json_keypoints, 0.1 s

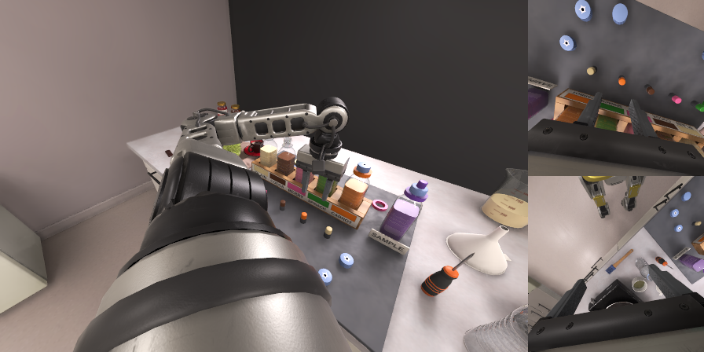R 340 -72 380, 0 0 -100, 0 100 0, 110. L 302 405 129, 0 0 -100, -62 79 0, 47. Base. Head 74 37. Camera 64 84 463, 22 77 -60, 96 -28 0
{"right": {"points": [340.3, -71.9, 500.5, 340.2, -136.7, 380.4, 340.2, -6.7, 380.6]}, "left": {"points": [301.9, 404.9, 249.2, 281.6, 431.3, 129.1, 323.3, 378.3, 129.3]}, "base": [0.0, 0.0, 0.000], "head": [1.287, 0.642]}

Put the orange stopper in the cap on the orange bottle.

{"right": {"points": [340.3, -71.6, 500.3, 340.3, -136.5, 380.2, 340.3, -6.5, 380.3]}, "left": {"points": [286.6, 405.2, 206.2, 261.7, 428.7, 86.3, 310.4, 382.1, 86.0]}, "head": [1.285, 0.642]}
